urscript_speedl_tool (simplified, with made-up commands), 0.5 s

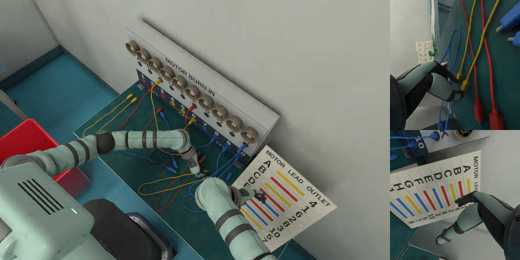R 199 790 131, 35 82 -45, 79 0 62, 81, tips 13 -10 103, 18 89 104, 3 90 105. L 75 1046 336, 56 82 11, -19 0 98, 13, tips 13 -22 105, 13 -57 106, 6 -37 62. Base. Camera 1075, 3 89 45, 100 -4 0

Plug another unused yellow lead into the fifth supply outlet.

right: speedl(in_tool([0.000, 0.000, 0.000, 0.00, 0.00, 0.00]), a=5)
right: rq_move(0)
right: set_thumb([0.000, 0.000, 0.000])
right: set_index([0.000, 0.000, 0.000])
right: set_middle([0.000, 0.000, 0.000])
left: speedl(in_tool([0.008, -0.001, 0.014, -0.01, 0.00, -0.01]), a=5)
left: rq_move(215)
left: set_thumb([0.000, 0.000, 0.000])
left: set_index([0.000, 0.000, 0.000])
left: set_middle([0.000, 0.000, 0.000])
set_base([0.000, 0.000, 0.000])
